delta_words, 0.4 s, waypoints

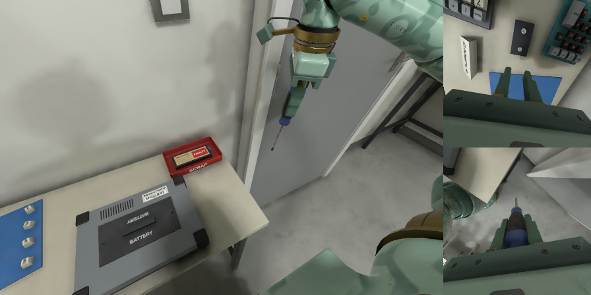R 156 230 344, -1 100 1, 22 0 98, 29. L -620 426 38, 0 100 2, -44 -1 90, 24. Base. Camera 504, 0 73 68, 100 0 0

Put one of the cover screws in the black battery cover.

R right 1 tipaway 0 close 29 L right 1 B500559499
